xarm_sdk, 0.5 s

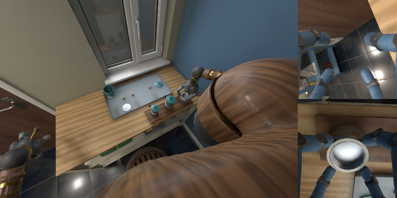R 400 -594 100, 0 0 -100, 70 72 0, 79, tips 0 -48 179, 49 0 179, 0 50 179, -49 0 179. L 560 577 155, 59 40 -70, 28 -92 -29, 90, tips 0 55 179, 54 0 179, 0 -55 179, -54 0 179. Base. Head -29 57. Camera 95 -35 859, 48 -26 -83, -48 -88 0
right.set_servo_cartesian([399.6, -594.1, 100.5, -180.0, -0.3, 135.7])
right.set_gripper_position(342)
right.move_thumb(0.0, -48.4, 178.9)
right.move_index(49.3, 0.0, 178.6)
right.move_middle(0.1, 49.8, 178.8)
right.move_ring(-49.2, -0.1, 178.7)
left.set_servo_cartesian([560.2, 577.0, 154.6, -157.7, -40.4, 2.0])
left.set_gripper_position(391)
left.move_thumb(0.0, 54.9, 178.7)
left.move_index(54.4, 0.0, 178.6)
left.move_middle(0.0, -54.5, 178.7)
left.move_ring(-54.4, 0.0, 178.6)
base.move(0.0, 0.0, 0.0)
head.move(-28.7, 56.5)

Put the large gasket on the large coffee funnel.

right.set_servo_cartesian([400.1, -593.6, 98.7, -180.2, 0.0, 135.6])
right.set_gripper_position(347)
right.move_thumb(0.0, -49.4, 178.9)
right.move_index(50.3, 0.0, 178.6)
right.move_middle(0.0, 50.7, 178.7)
right.move_ring(-50.2, -0.2, 178.7)
left.set_servo_cartesian([560.3, 576.8, 154.8, -157.8, -40.3, 2.1])
left.move_index(54.2, 0.0, 178.2)
left.move_middle(0.0, -54.3, 179.1)
left.move_ring(-54.1, 0.0, 178.2)
base.move(0.1, 0.0, 0.0)
